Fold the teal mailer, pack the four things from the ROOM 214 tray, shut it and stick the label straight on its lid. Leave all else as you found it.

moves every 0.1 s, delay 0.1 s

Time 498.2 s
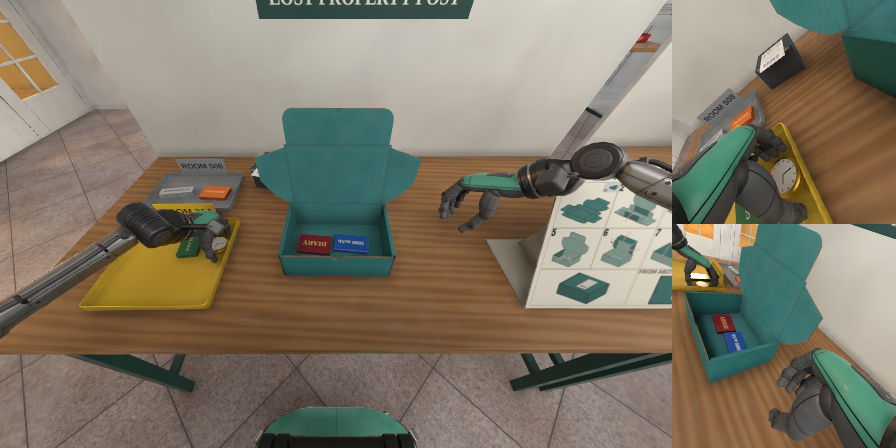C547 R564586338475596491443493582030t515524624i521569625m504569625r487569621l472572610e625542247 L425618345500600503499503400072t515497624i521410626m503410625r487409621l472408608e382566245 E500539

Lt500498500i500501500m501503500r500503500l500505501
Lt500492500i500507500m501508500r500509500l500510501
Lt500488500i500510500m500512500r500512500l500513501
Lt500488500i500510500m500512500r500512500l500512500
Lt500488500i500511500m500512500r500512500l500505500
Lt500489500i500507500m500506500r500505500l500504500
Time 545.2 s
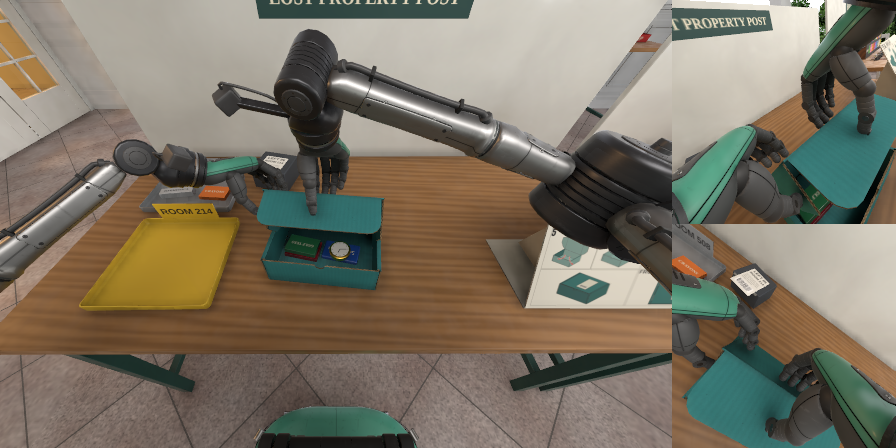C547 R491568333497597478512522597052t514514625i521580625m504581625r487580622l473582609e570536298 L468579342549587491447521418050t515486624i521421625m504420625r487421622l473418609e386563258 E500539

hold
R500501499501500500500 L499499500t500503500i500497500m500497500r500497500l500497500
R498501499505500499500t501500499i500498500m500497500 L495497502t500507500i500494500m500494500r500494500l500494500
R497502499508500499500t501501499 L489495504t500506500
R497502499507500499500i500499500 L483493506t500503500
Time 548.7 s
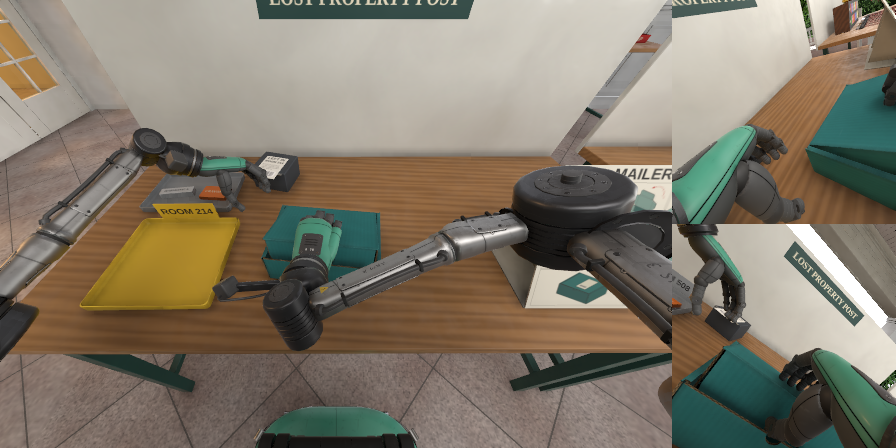C547 R489592327506585552510447584051t516514624i521580626m504580625r487580622l473582609e565546298 L448594363535594494433520428062t515492624i521415625m504415625r487415622l473412609e396564272 E500539

Rt500504500 L473497491516488496500
Rm500498500 L474498490516489496500
Ri499498500 L474498491516489497500
L475498493516489497500
L478499496516489496500
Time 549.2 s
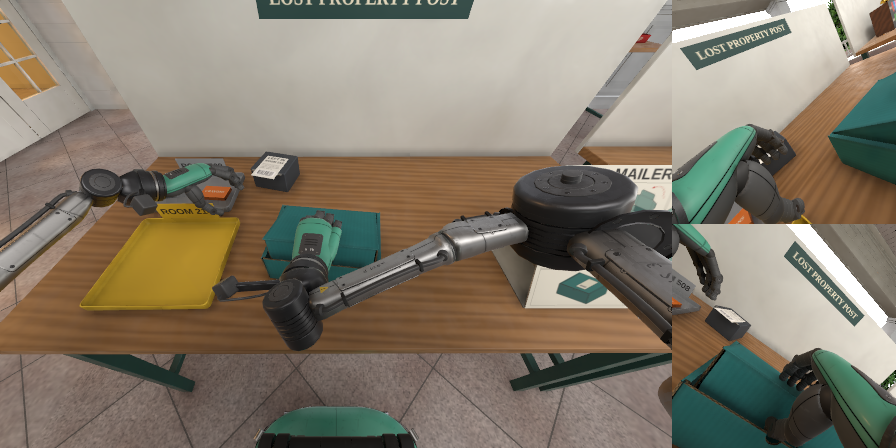C547 R489592327506585552510447585051t515514625i521580626m504580626r487580622l473582609e565546298 L434592359538588529451546426062t515492624i521415625m504415625r487415622l473412609e384565250 E500539

Ri500497499 L482499500515489496500e498507474
Rt500504499 L486499505515489496500e504514481
L492498511516488496500
Ri500498500 L498499519516488496500
Rt499504500 L507498529516488497500
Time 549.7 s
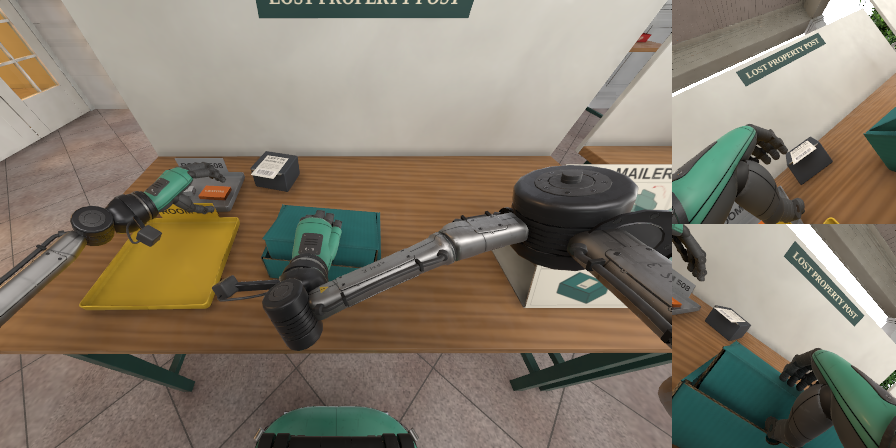C547 R489592327506585552510447584051t515514624i521579625m504580626r487580622l473582609e565545298 L426590363535572560470569435062t515492624i521415625m504415625r487415622l473412609e384571237 E500539

L515499538516489497500
Rm499498499 L523507541515490497500
L528518540513490497500e580545530
L531532532508493498500e581533526
Rt500505500m500498500 L530539522504497499500e571519521
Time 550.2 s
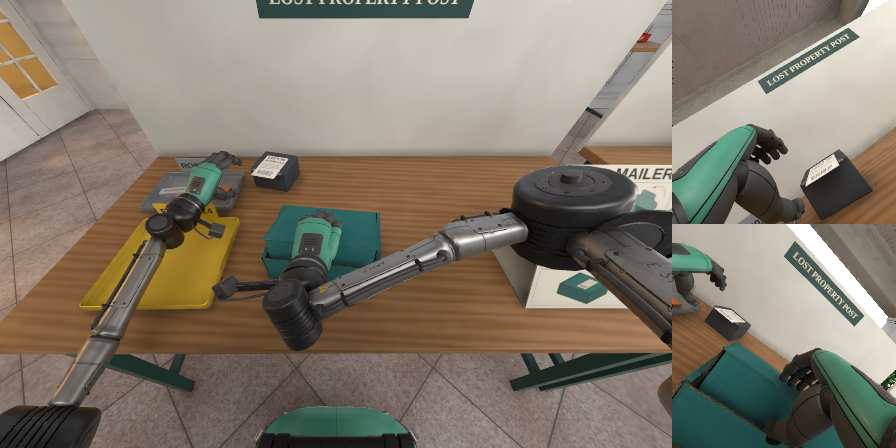C547 R489592327506585552510447584051t515514624i521579625m503579625r487580622l473582609e565546298 L436594383525552582485586450062t515492624i521415625m504415625r487415622l473412609e411593248 E500539

L520528511
Ri500498501 L508510503
Rm501498500
hold
Ri501498500
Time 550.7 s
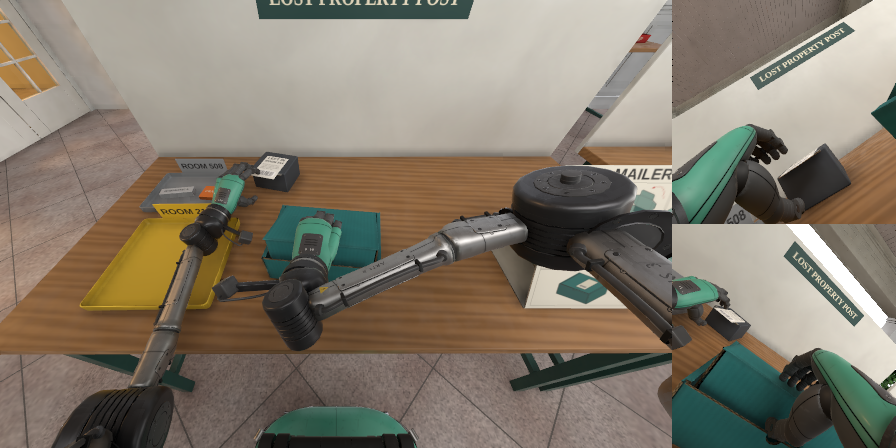C547 R489592327506585552510447584050t515514625i521579626m504579625r487580622l473582609e565546298 L442603387524550583486587452062t515492624i521415625m504415625r487415622l473412609e430598253 E500539

hold
R500500501497500501500t500502500i501501500m500502500r500503500l500503500 L501500502t500494500i500506500m500506500r500505500l500506500
R499499501493501501500i500502499 L502500505t500489500i500512500m500511500r500511500l500511500
R498497502490501501500t500501499i500502499m500503499 L503500508t500488500i500512500m500512500r500512500l500512500
R498497502488500501500i500501499 L503500509t500489500i500512500m500512500r500512500l500511500
R499496502487500502500m500501500e507496500 L503499509t500491500i500505500m500505500r500506500l500505500
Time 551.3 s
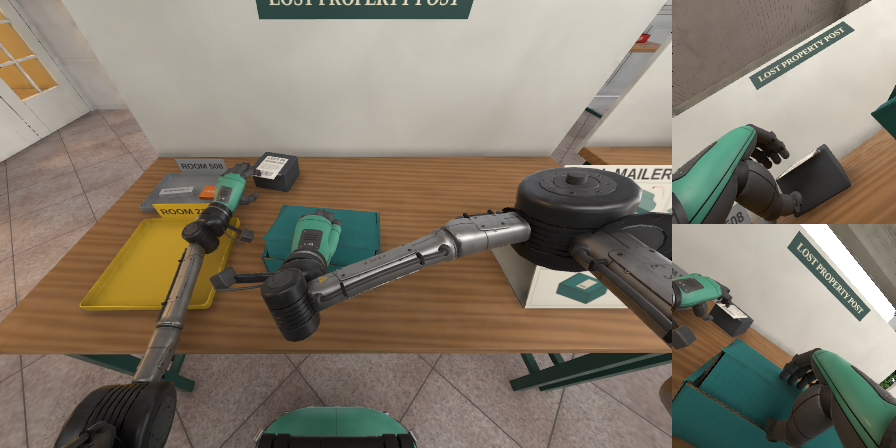C547 R489592327506589545511455588053t515513624i521582625m504582625r487583622l473585609e566546298 L443603389524550583486587452042t515482625i521425625m504425625r487425622l473423609e431598255 E500539

R499496500484500502500t500499500 L503499508t500497500i500505500m500505500r500505500l500504500
R499496498482500502500t500497501 L503500507t500497500
R500499496481500502500 L502500507t501491498i500506499m500504499
R499502494482500502500i499500500m500497500 L502500506t500498500i500501500m500501500
R499506492484500502500m500496500 L501499506i500499500
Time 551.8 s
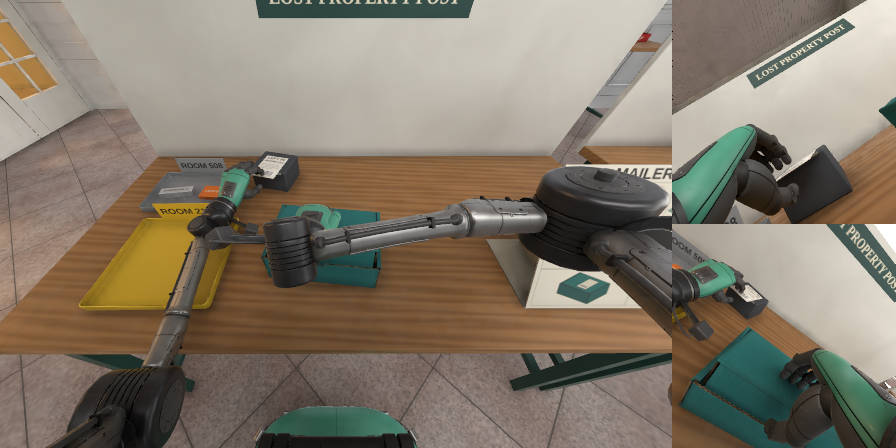C547 R488590325502599517512483598057t515512624i522583625m504585625r487583622l473585609e570545297 L444603393524550583486587452024t515473624i521434625m504433625r487433622l472430609e433596259 E500539

R499511492488500502500i500500501 L501499506
R500515493m500496500e501505498 L502500505
R500515495 L502499505
R500511498m500497500 L502499506
R500508499 L502500505
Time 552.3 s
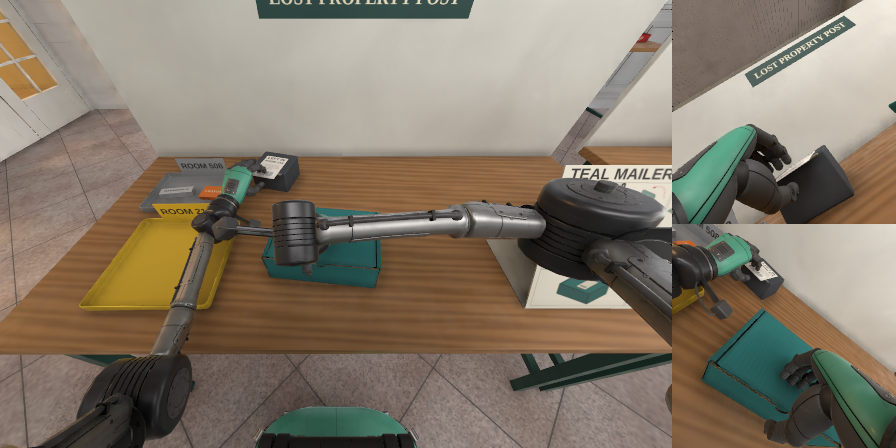C547 R488596321500600500513500599056t515511625i521583626m504582625r487583622l473585609e571548296 L445603396524550583486587452024t515473625i521433625m504433625r487433622l472430609e435594263 E500539

Ri500498500m500501500
Rm500502500
R500502500499500499500i500498499m500502500 L499500500
Rm500502500
hold
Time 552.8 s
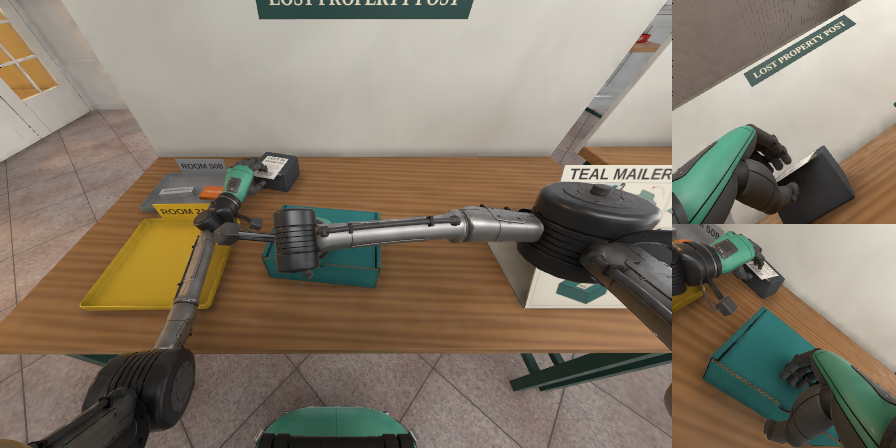C547 R488598321500600501513499599056t515511625i521583625m504581625r487583622l473585609e571549296 L446603398524550583486587452025t515473625i521433625m504433625r487433622l472430609e435594264 E500539

Rm500502501
R503493502499497500500t500504500i500494501m500496501r500495500l500494500 Lt500495500i500504500m500506500r500506500l500505500
R507479506499492500500
R512472510500487500500t500505500i500495501m500495500r500495500l500494500 Lt500495500i500504500m500506500r500506500l500505500
R515481512500483500500t500504500i500495500m500494500r500495500l500494500 Lt500495500i500504500m500506500r500506500l500505500
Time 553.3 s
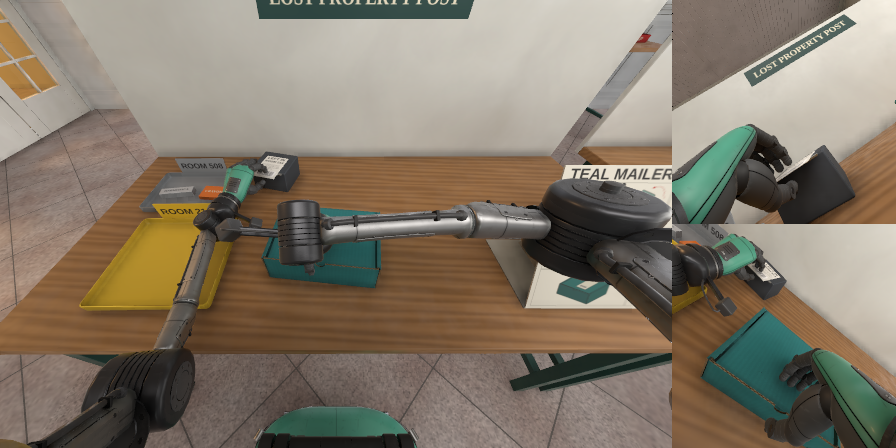C547 R489594322500600500508500600050t515514625i521578626m504578626r487579622l473580609e573547296 L446603397524550583486587452017t515469625i521436625m504438626r487437622l472434609e436594264 E500539

R516491513500481500500t500504500i500494500m500495500r500495500l500494500 Lt500495500i500504500m500506500r500506500l500506500
R517496513499480500500t500504500i500494500m500495500r500495500l500494500 Lt500495500i500505500m500506500r500506499l500506500
R517498513499480500500t500505500i500494500m500494500r500495500l500495500 Lt500495500i500505500m500506500r500506499l500506500
R517499513500480500500t500505500i500494500m500494500r500495500l500495500e528493487 Lt500495500i500505500m500501499l500506500
R517499514500481500500t500505500i500493500m500494500r500495500l500495500e525493487 Lt500494500i500505500
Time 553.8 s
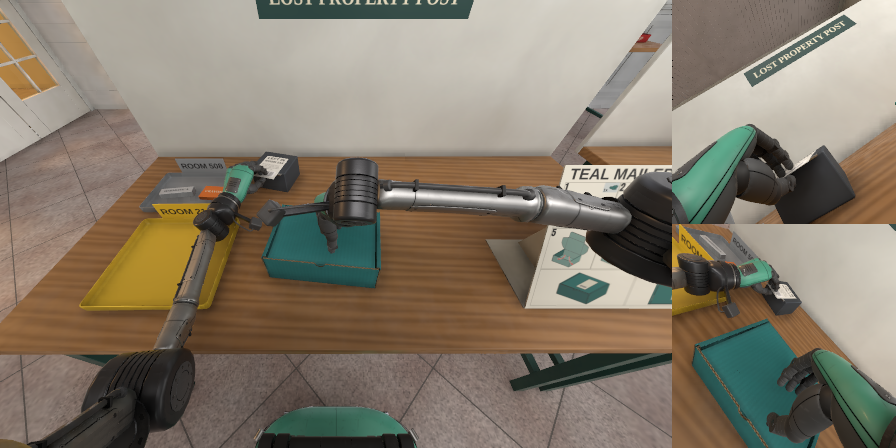C547 R497589329500600499474501596035t515520625i521570626m504570626r487571622l473571609e589543291 L446603398524550583486587452003t515463625i521443625m504445626r487446621l472443609e435594264 E500539

R517498514500481500500t500506500i500494500m500494500r500495500l500495500e523495486 Li500505500
R517498514500481501500t500506500i500493500m500494500r500495500l500496500e519495487 Lt500493498i500502499m500504499l501503500
R517499514500480501500t500506500i500493500m500494500r500495500l500496500 Lt501485494i499506497m501506499r501502499
R517499514500480500500t500506500i500493500m500494500r500495500l500496500 Lt502478490i499510495m501507497r501503499
R517498514500481500500t499506500i500493500m500494500r500494500l500496500 Lt502477490m501508497
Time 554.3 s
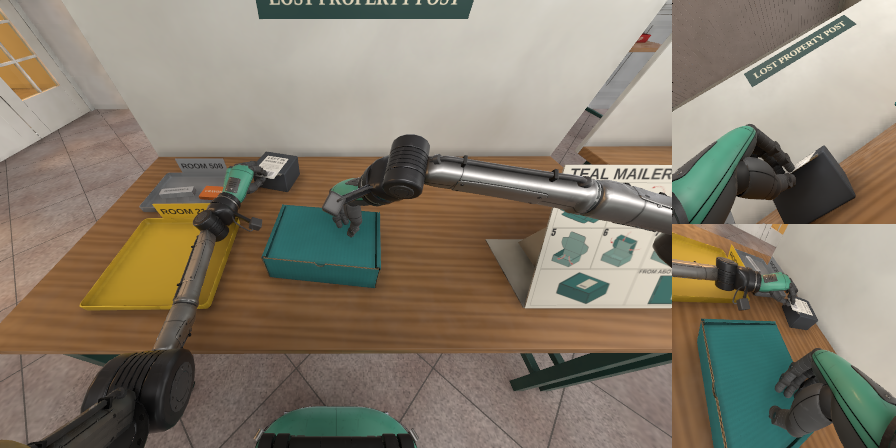C547 R506588336500600500442500581016t516529625i521559626m504560626r487563622l473564609e600540284 L445602397524550583486587452000t515461625i521446625m504446626r487448621l473448610e435594264 E500539

R517499514500481500500t499506499i500493499m500494499r500494500l500496500
R516499514500480500500t500506499i500495499m500494499r500494500l500496500 Lm500508496
R517499514500480500500t500506500m500496500r500494500l500496500 Lt502480491
R517499514500480500500r500495500l500496500
R513499511500485500500t500504500l500496500
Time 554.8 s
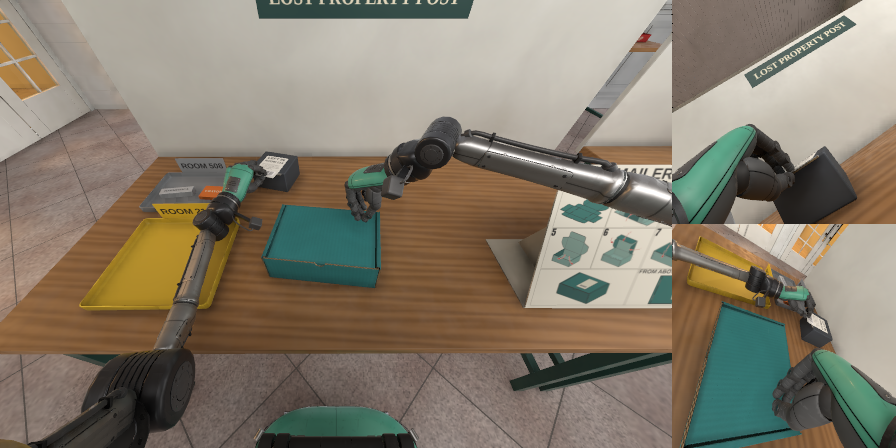C547 R515587343500600500417500555000t515538624i521551625m504551625r487554622l473557609e604539281 L445602397524549584486587453000t515459624i521447625m504446625r488449621l473449609e435594264 E500539

R506500505500492499500t500503499i500498500m500499500
Rt501510497i499495498m500497499l500498500
Rt502516493i499490496m500496497
Rt502517493m500496497
Rt501507497i499495498m500499499
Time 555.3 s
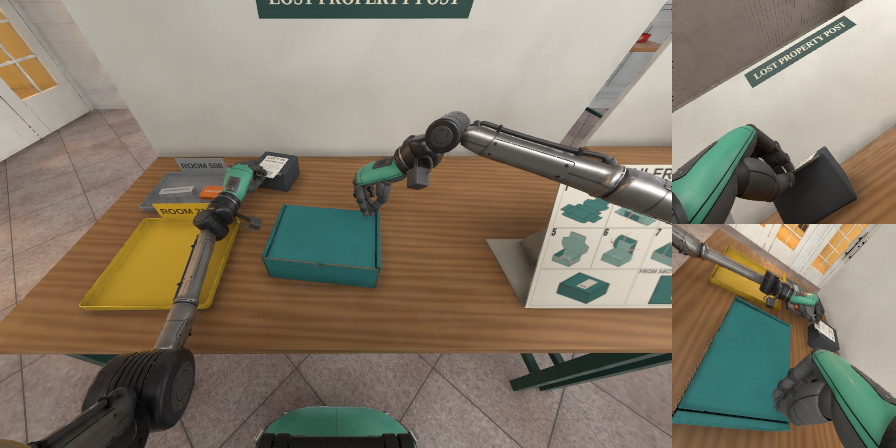C547 R518587345500600500410500543000t514543623i521551625m504549624r487551622l473553609e603540281 L446602398524549584486587453000t515459624i521447625m504446625r488449621l473449609e435594264 E500539

Rt501501499i499498499m500500501 L500502500
L500499500
Rt501502499i500498499 L500494500
L500486501
L501478502
L501470503
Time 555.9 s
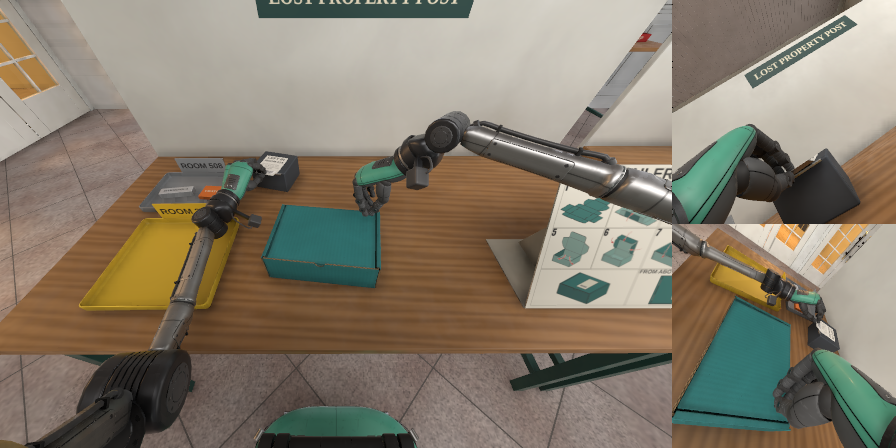C547 R518587345500600500410500543000t514541623i521551625m504549625r487551622l473553609e603540281 L446599398524550583486587452000t515458624i521447625m504447625r488449621l473449609e433594264 E500539

L501465502e469490502
L502465498t502483493i499511495m501507496e458486500
L504465494501500500500e445476500
L506466491e436460503
L511473482501499499500
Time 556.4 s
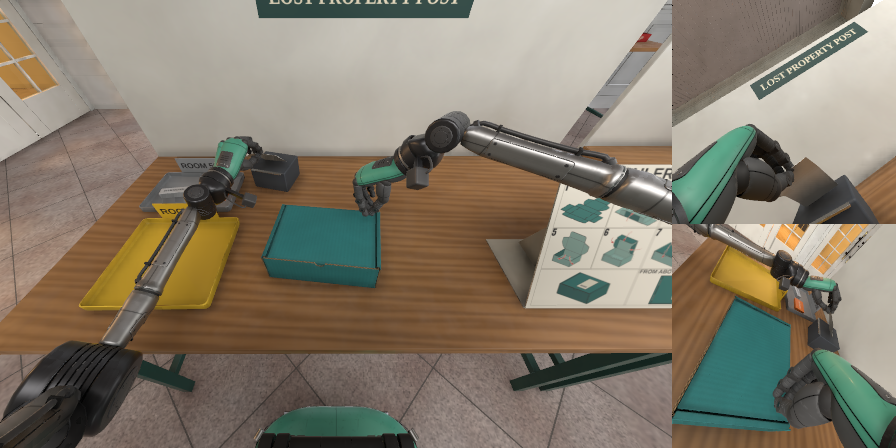C547 R518587345500600500410500543000t514541623i521551625m504549625r487551622l473553609e603540281 L447583398524550584486587452000t515457623i521446625m504447625r488451621l473449609e415587264 E500539

L519484467500498500500
Ri500497499 L528494455499498500500
L531499451499497500500
R500499500 L533500451499497500500
L533500452500498501500
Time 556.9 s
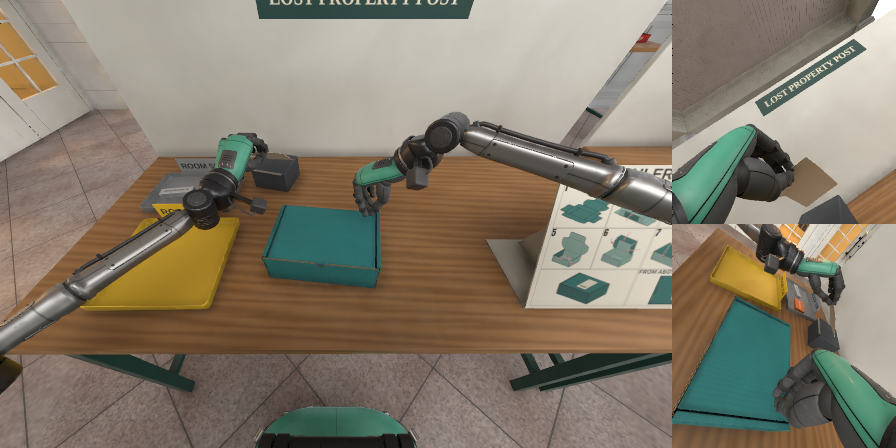C547 R518587345500600500410500543000t514541623i521551625m504549625r487551622l473553609e603540281 L457575380521549584489587452000t516457623i521446625m504447625r488451621l473449609e392571260 E500539

Ri499497499 L532500452500498500500
L532499452500497500500
L533499452500497500500
L533499452501497501500
L535500455501497501500
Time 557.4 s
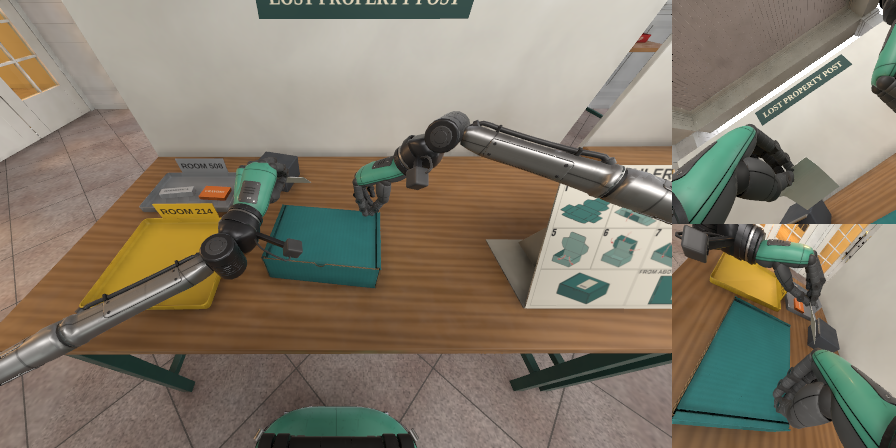C547 R518587346500600500410500543000t514541623i521551625m504549625r487551622l473553609e603540281 L473575354516550585491586451000t516457623i521446625m504447625r488451621l473449609e391574254 E500539

L539501459500498500500
L545504468500498500500
L550507479
L542507489
L522503496t501484493m501508496
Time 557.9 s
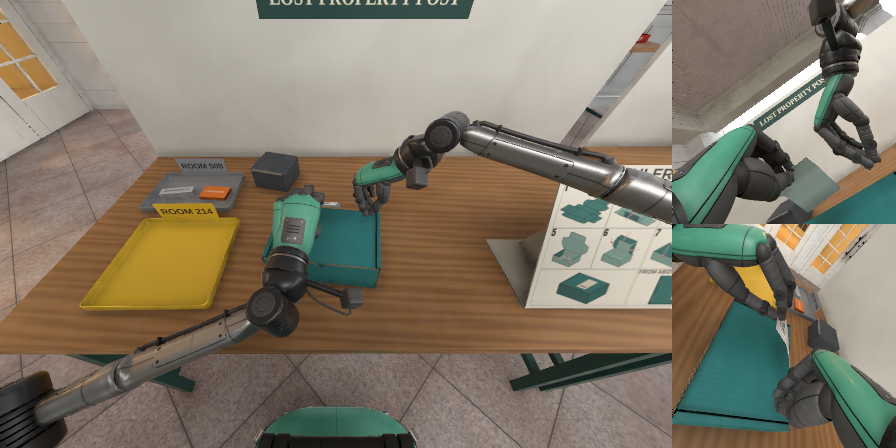C547 R518587346500600500410500543000t514541623i521551625m504549625r487551622l473553609e603540281 L494577335512550586493587451000t516457623i521446625m504447625r488451621l473449609e406588253 E500539

L506500499
Ri500498499
hold
hold
L500504499
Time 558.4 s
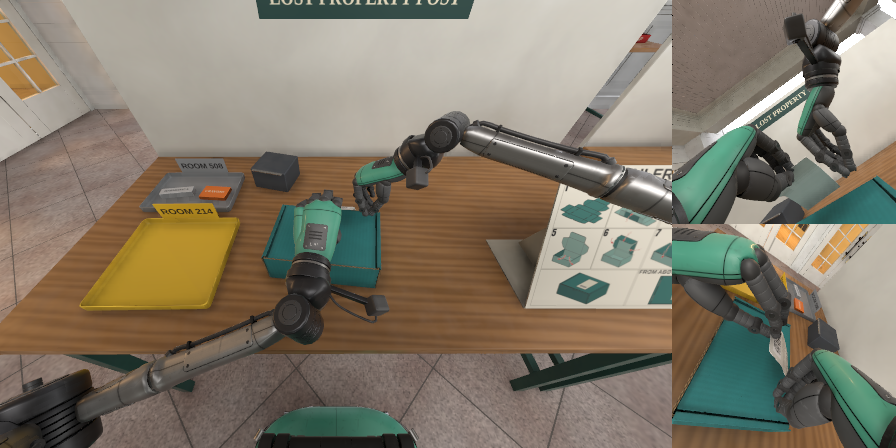C547 R518587346500600500410500543000t514541623i521551625m504549625r487551622l473553609e603540281 L500578334512550586493587451000t516457623i521446625m505447625r488451621l473449609e411591254 E500539

L500508497
L500509495498500500500
L500507494496500500500
L499507493494500501500
Rt501503500i500497500 L499508492492500501500
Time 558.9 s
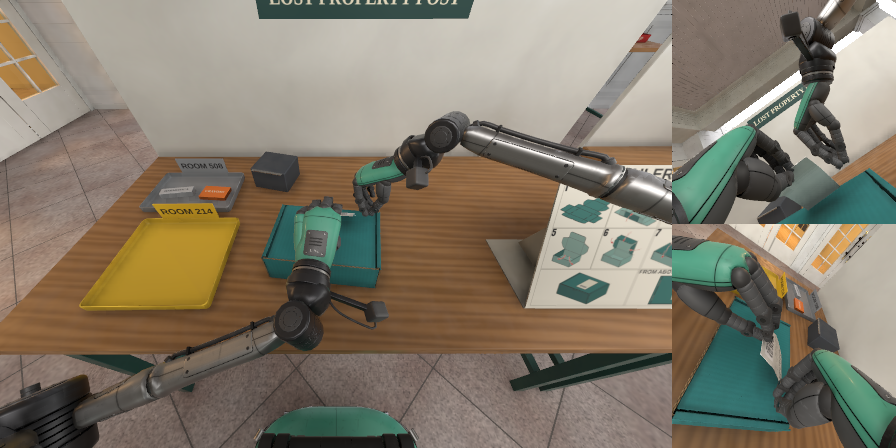C547 R518587346500600500410500543000t514541623i521551625m504549625r487551622l473553609e603540281 L500581332512552584493585448000t516457623i521446625m505447625r488451621l473449609e411591253 E500539

L499510491489500501500
R498500499 L499513491488500502500t501485494m500509495
R491500498 L499514492487500502500
R482501497500499500500 L499513494487500502500
R473505497 L500512497488500502500
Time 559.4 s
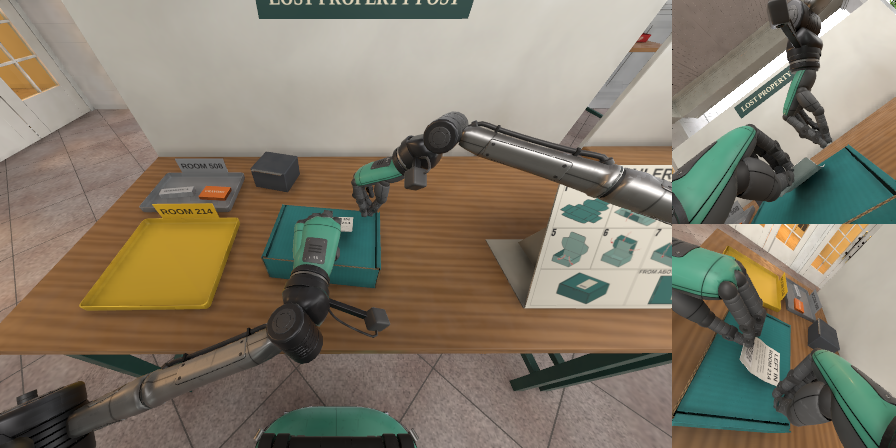C547 R517587345500600500410500543000t514541624i521551626m504549625r487551622l473553609e602540282 L499588328511568573490574433000t516457624i521446625m505448625r488451621l473449609e411592251 E500539

R467509498 L500511499490500501500
R469512497 L499510499493500501500
R476514496e486503509 L499509498496500501500
R486515495 L500506498
R494515496 L500504499
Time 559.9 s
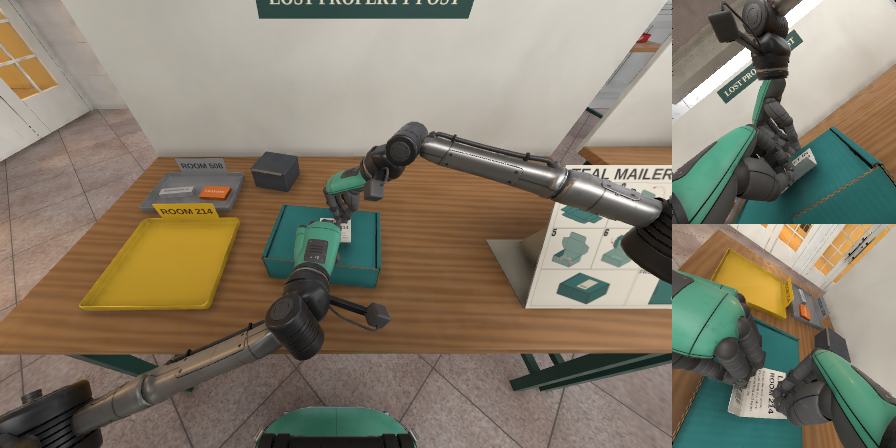C547 R502592344501600499410501543000t514541624i521551626m504549625r487551622l473553609e594542288 L499594326509578562488562423000t516457624i521446625m505448624r488450621l473449609e412592251 E500539

R498516497
R499516499
R500512499t501507498i499496498m500500499
Rt502514495i499493497m501498498
Rt503520491i499490495m501496497
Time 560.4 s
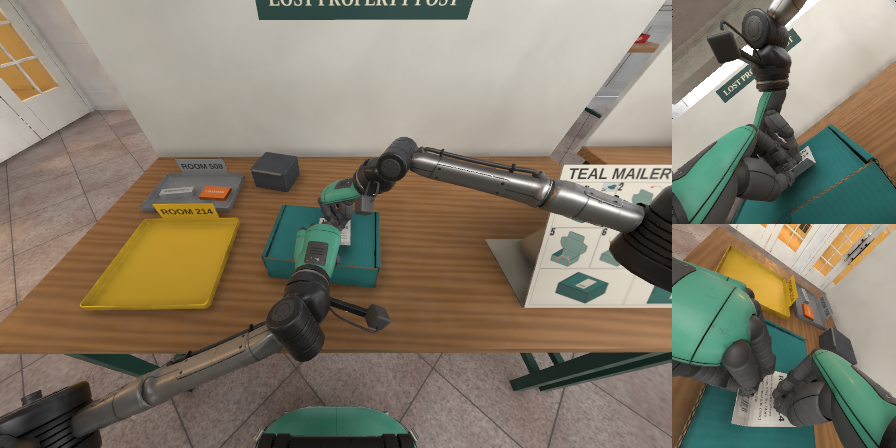C547 R500596343500600500410500543000t514541624i521550625m504549625r487551622l473553609e593544289 L499595326508578561488562422000t516458624i521447625m505448624r488450621l473449609e412592252 E500539

Rt504520492
Rt504521491 Li499510496m499508496r500502499
Ri498492496
hold
hold
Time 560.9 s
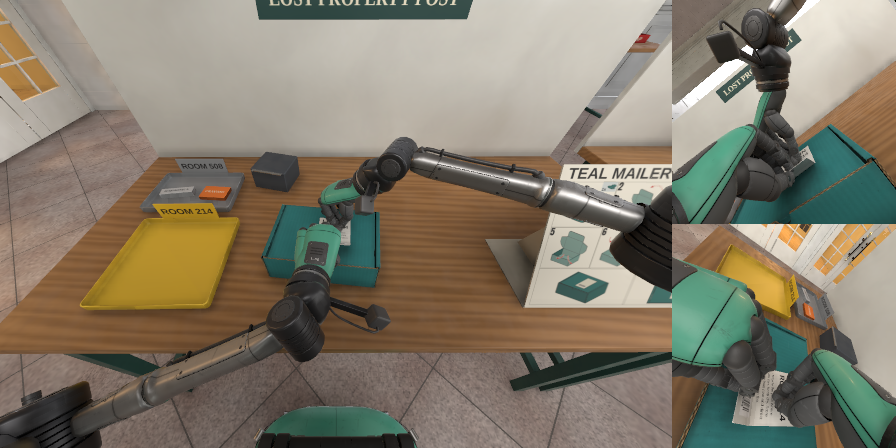C547 R500596343500600500410500543000t513542624i520547624m504549624r487551622l473553609e593544289 L499595326509578561488562422000t515458624i521447625m503448624r488450621l473449609e412592252 E500539

R500510501i500492496 Lt501492497i500505498m501503498
Rt504520491i501492496 Lt501500500i501500500m501500500r501500500
Rt504519491i500493496 L499500502t500501500i500499500m500499500r500499500l500499500
R500509501i499494497m500497499 L499499503t500501500i500498500m500498500r500498500l500498500
R500509501t503518492i499495497 L499498504t500502500i499498500m500498500r500497500l500497500
Rt503518492i500495497 L500498505t500503500i500497500m500497500r500496500l500496500
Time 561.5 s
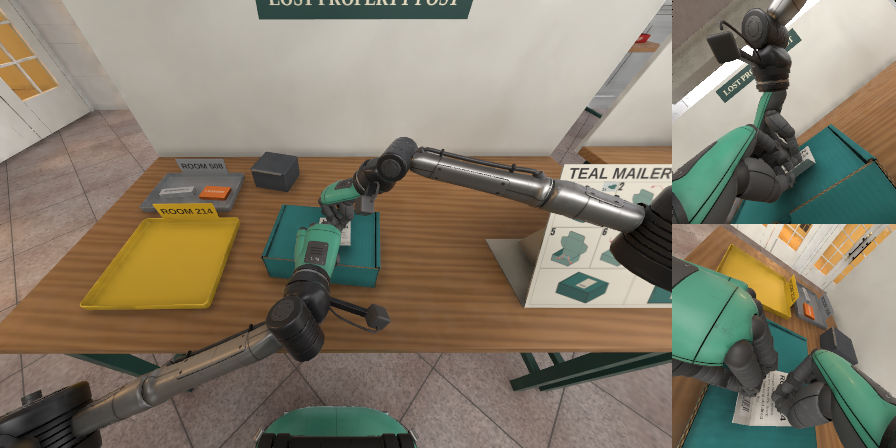C547 R500596343500600500410500543000t513542623i522546624m504549624r487551622l473553609e593544289 L499595326509578561488562422000t516459624i521445625m504447624r488449621l473448609e412592252 E500539

Ri499495497 L500499504t499508500i500495500m500494500r500491500l500494500
Rt503515494i498496498m500496499r500496500l500496500 L500499503t499509500m500494500r499492501l500490500
Rt502510497i498499499m500498500 Lt499508500m500495501
Rt502505499i498501500m500499500 Lt498505500i500498501
Lt498503500r500499500
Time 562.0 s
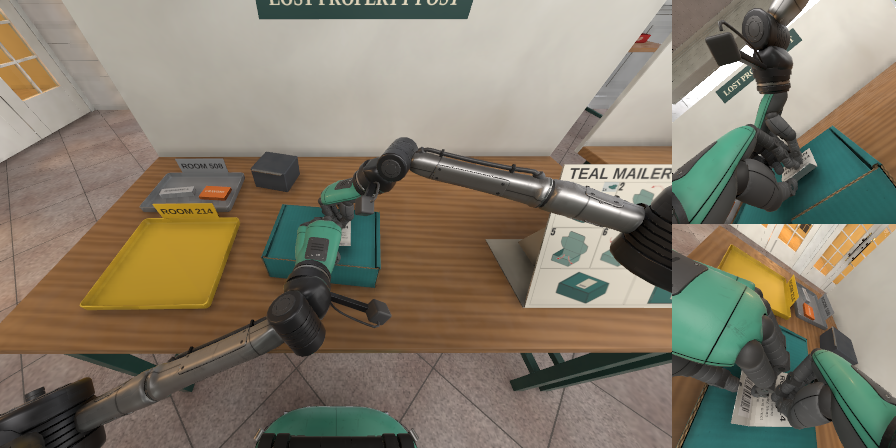C547 R500596343500600500410500543000t513542623i522545624m504548624r487548622l472550609e593544289 L499594327509578561488562422014t516469624i521440625m504440625r487439621l473438609e412592253 E500539

hold
Rt503507499i499498500 Lt498500500
R501512501
R501514501 Lt498499500
R501515500 Lt498498500
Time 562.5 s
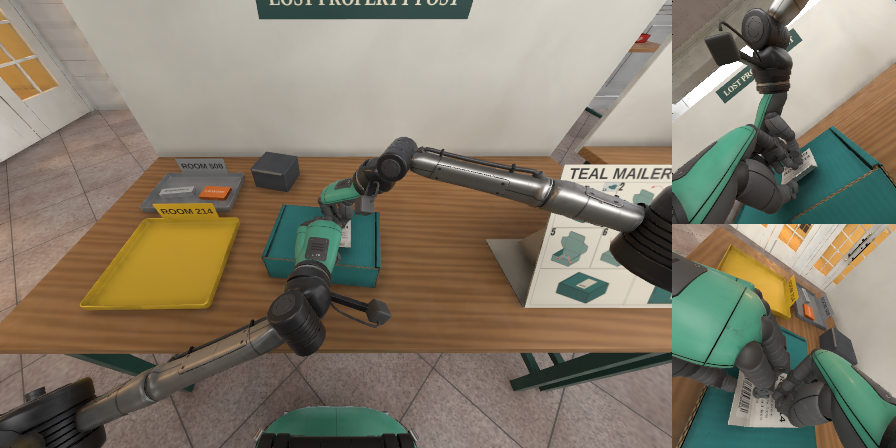C547 R500596343500600500410500543000t513542624i521549625m504549625r487547622l473549609e593544289 L499594327509578561488562422017t515471624i521438626m504439625r487438621l473436609e412592253 E500539

L499500502
L499499502t499498500
L499498501
L499497500t499499500
L499496499
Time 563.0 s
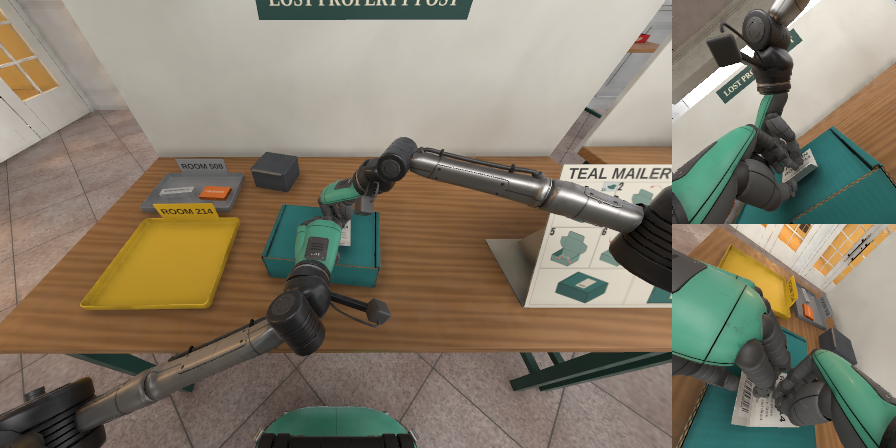C547 R500596343500600500410500543000t513542624i521549625m504549625r487547622l473549609e593545289 L499593327509578561488562422015t515469624i521438626m504439625r487438621l473436609e412592253 E500539

L499495499t501499500
L499495499t501500500
L499494498
L499494498
L499496499
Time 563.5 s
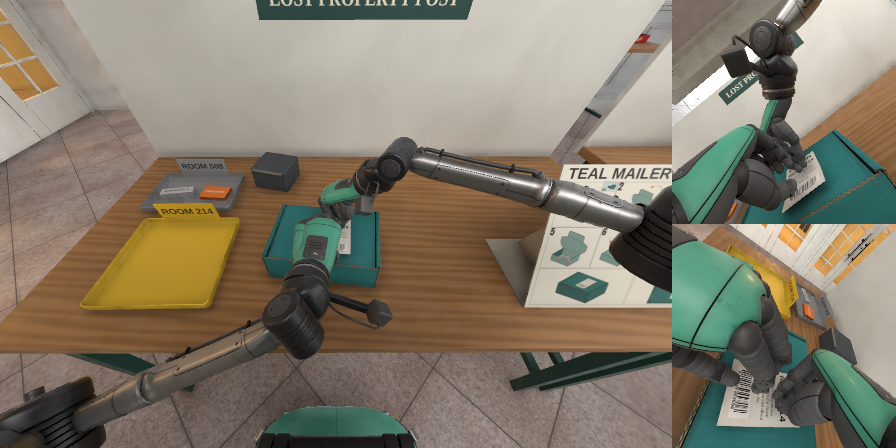C547 R500596343500600500410500543000t513542624i521549625m504549625r487547622l473549609e593545289 L499590326509578562488562423014t515468624i521438626m504439625r487438621l473436609e412592253 E500539

hold
hold
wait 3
L499501504
hold
hold
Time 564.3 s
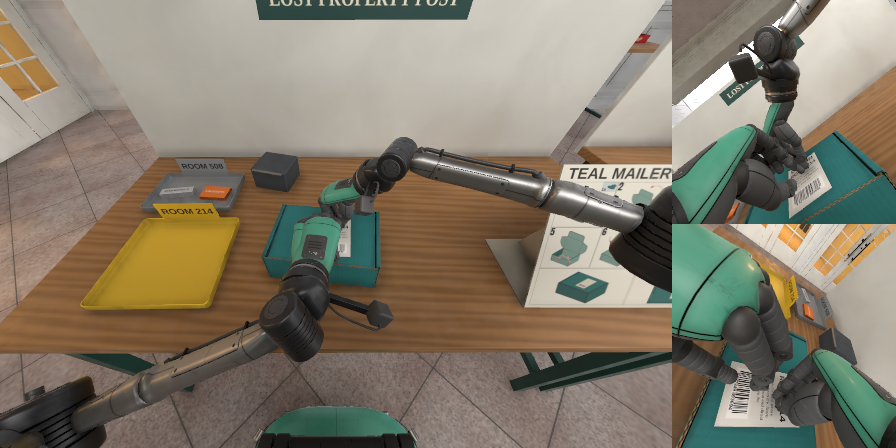C547 R500596343500600501410500543000t513542624i521549625m504549625r487547622l473549609e593545289 L499589325509578561488562422014t515468624i521438626m504439625r487438621l473436609e412592253 E500539

hold
L499499500
L499497498
L499494497
R501513501 L499492496
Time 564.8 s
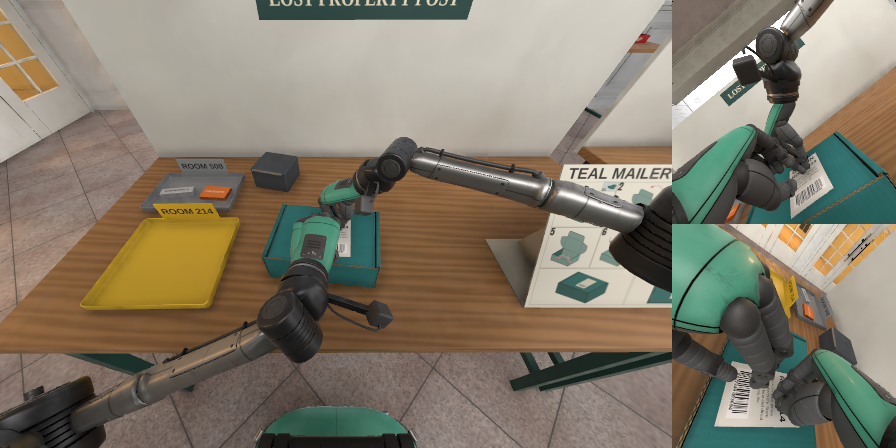C547 R500596343500600501410500543000t513542624i521549625m504549625r487547622l473549609e593545289 L498588324509578561488562422014t515468624i521438626m504439625r487438621l473436609e412592253 E500539

R501506501 L498489494
R501497501 L497489494
R501492504 L490498508
R501488509i500497499m500499499r500504500l500504500 L481508524501500500500
R502493514t503506498 L466510529503500499500
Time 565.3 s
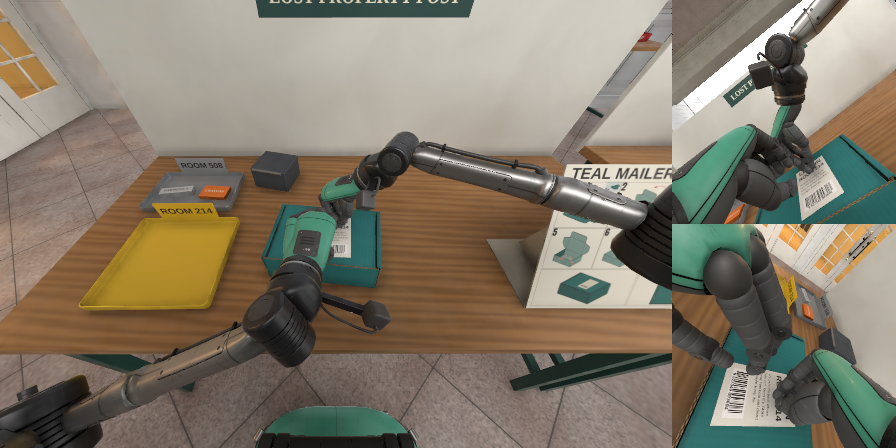C547 R501594343500600499410501543000t513542624i521549625m504550625r487547622l473549609e593544288 L495585324509579561488562422014t515468624i521438626m504439625r487438621l473436609e411591252 E500539

R502500517t503507497i500496498 L454506527504500499500
R501507513t503508497i499495498m501497499 L447502523505500499500
R501511507t503510496i499494497e497501501 L446498520506500499500
R500511501t503511496i499493497 L448494514506500499500
R500508500t503508498i499494498 L450491510506500500500
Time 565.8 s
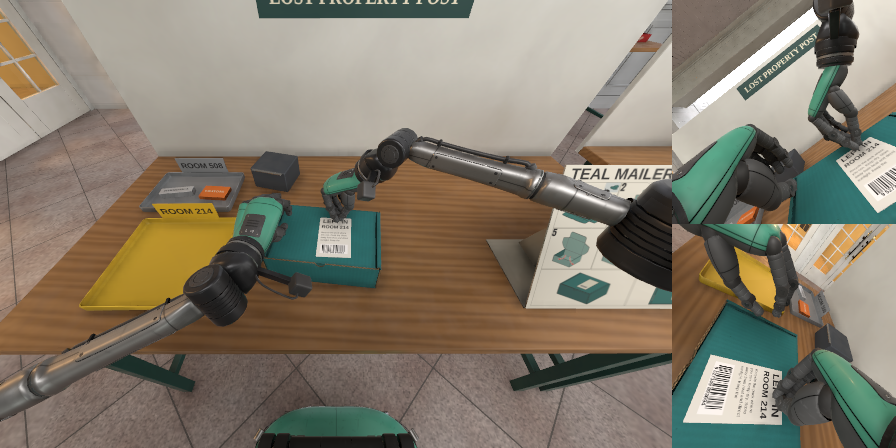C547 R502596350500600499410500543000t513544623i521550625m504550625r487551622l473553609e590544290 L471586337510573568490568428014t515468624i521438626m504439625r487438621l473436609e390577246 E500539

Rt502501500i500499500m499500500 L453490506506500500500
R501505499t503505499i499497499m500499500 L455491507505500499500
R501500499t503513495i499493497m500497499 L457495514505500499500
R501494498t504517493i499490496m501496498 L460499519505499499500
R499490493i499490496 L474501514
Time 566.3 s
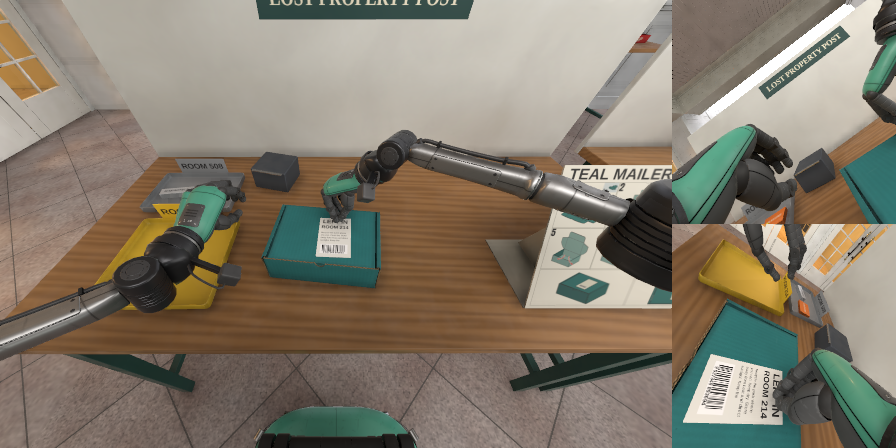C547 R502596350500600500410500543000t513544623i521550625m504550625r487551622l473553609e590544290 L447582343511566574490575435014t515468624i521438626m504439625r487438621l473436609e375554237 E500539

R498489485t504517492i499489495m501495497 L491500505502500500500
R497493473t504517492m500494497
R496498464
R496502464t504516493 L500500500
R496504471e510499494
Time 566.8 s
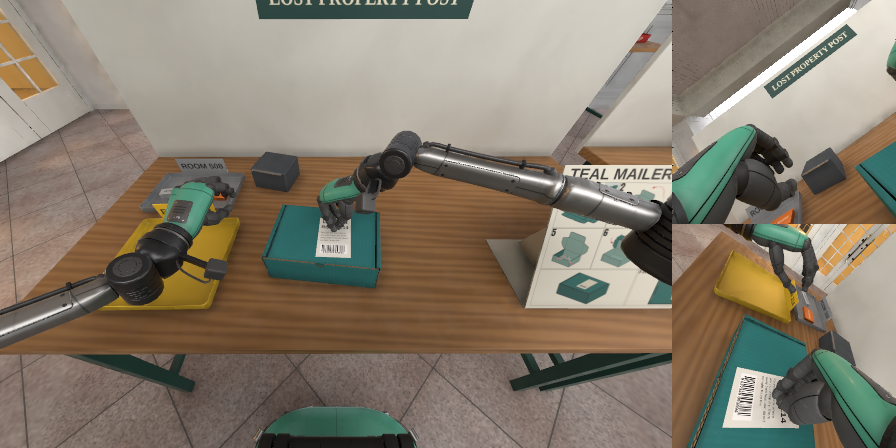C547 R500593337500600500410500543000t513546622i522550625m504551625r487551622l473553609e595543288 L442582345511564576491577437014t515468624i521438626m504439625r487438621l473436609e374551236 E500539

R498508482t503509497i498493497m501496498e506500496
R499511491t502499500i499499500m500499500e502503498
R500511497t502499500e501504499
R500508499
R500504500t501501499i500498499
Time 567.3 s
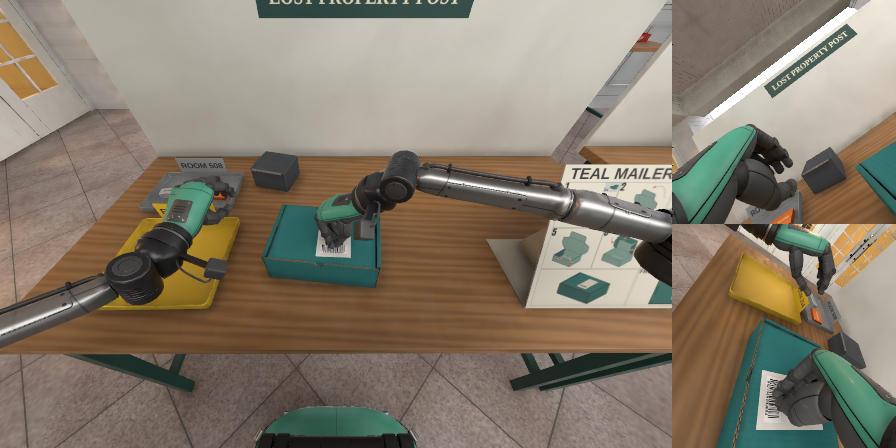C547 R499597331500600500410500543000t513543623i521551626m504550625r487551622l473553609e597543285 L442582345511564576491577437014t515468624i521438626m504439625r487438621l473436609e374551236 E500539

R501503500
R501498500
R501492500
R500487501
R500487500
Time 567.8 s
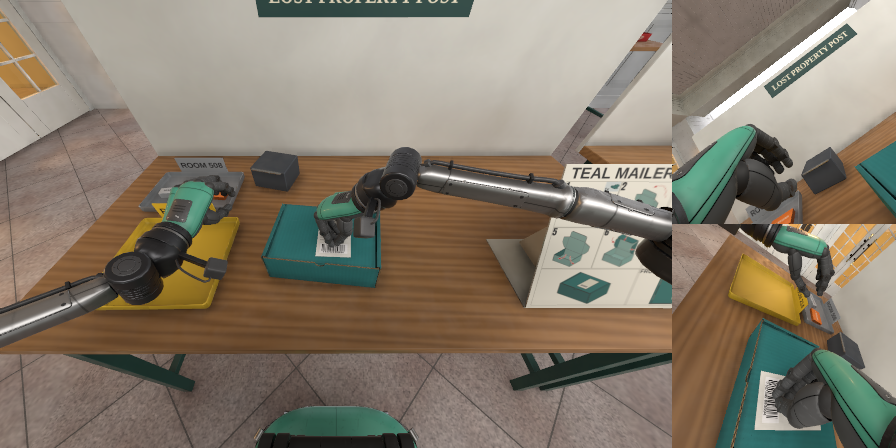C547 R499595331500600500410501543000t513542623i522550625m503550625r487551622l473553609e597543285 L442582345511564576491577437014t515468624i521438626m504439625r487438621l473436609e374551236 E500539

hold
R500497500
Ri500499500
Rt501501500
Rm501499499
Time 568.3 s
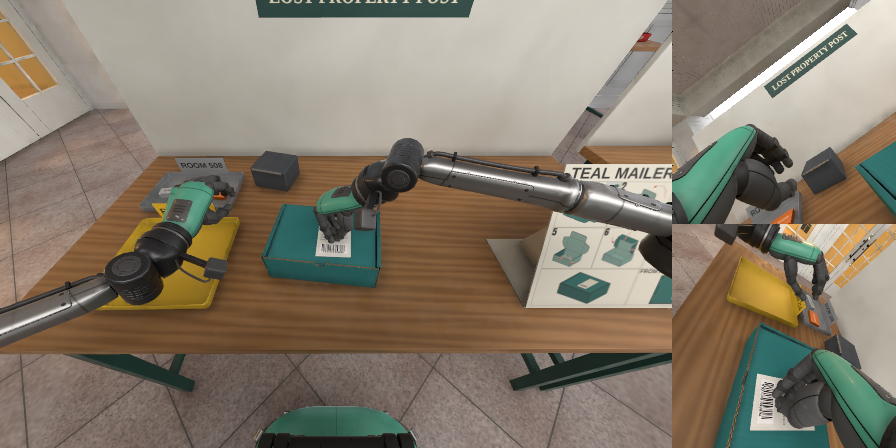C547 R499592331501600500410501543000t513542623i522551626m503550625r487551622l473553609e597542286 L442582345511564576491577437014t515468624i521438626m504439625r487438621l473436609e374550236 E500539

hold
L500499499
L500499497
Rt501502499
L501499499
hold
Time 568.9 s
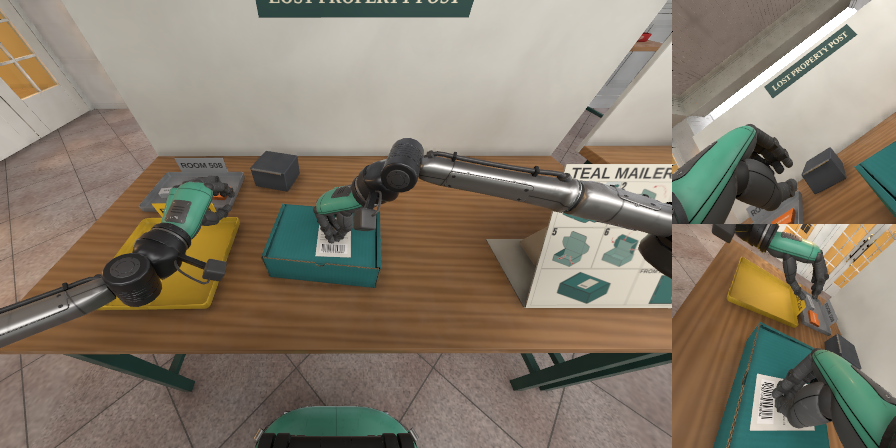C547 R499592331501600500410501543000t514542623i522550626m504550625r487551622l473553609e597542286 L442581345511564576491577437014t515468624i521438626m504439625r487438621l473436609e374550235 E500539

Rt501502500
R503495499t501501500 Lt500503500i500497500m500497500r500497500l500497500
R515480498t501495501i501505501m500506501r500506500l499506501 Lt500508500i500492500m500491500r500491500l500491500
R530466496t501485501i501513501m499517502r500511500l499512501 Lt500510500i500490500m500490500r500490500l500491500
R543465495t501480501i500519500m500519500r500519500l500519500 Ll500493500
